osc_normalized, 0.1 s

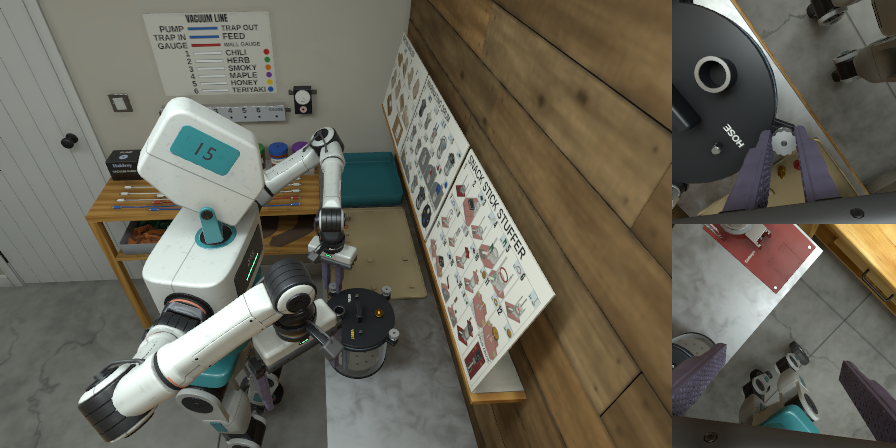R 359 -338 1294, 0 0 -100, -72 -70 0, 128. L 349 89 1053, 0 0 -100, -96 27 0, 25. Base. Camera 481 -702 1997, -11 75 -66, 99 15 -1

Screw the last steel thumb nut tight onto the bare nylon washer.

[0.000, 0.000, 0.000, 0.000, 0.000, 0.000, -1.00, 0.000, 0.000, 0.000, -0.002, -0.003, -0.345, 1.00, 0.000, 0.000, 0.000]
